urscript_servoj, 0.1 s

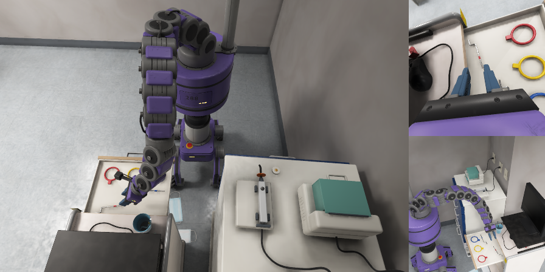R joints 40 26 -24 17 -50 14 -39, 596 -283 824, 10 -61 -79, -99 1 -13, 32. Torso joints 184. Base. Camera 909 28 1813, -53 1 -85, -1 100 2
servoj([0.7037, 0.4616, -0.4145, 0.2880, -0.8748, 0.2370, -0.6738])
rq_move(167)
set_torso([0.184])
set_base([0.000, 0.000, 0.0000])

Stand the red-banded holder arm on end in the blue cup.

servoj([0.7302, 0.5008, -0.4175, 0.2612, -1.0083, 0.2863, -0.7593])
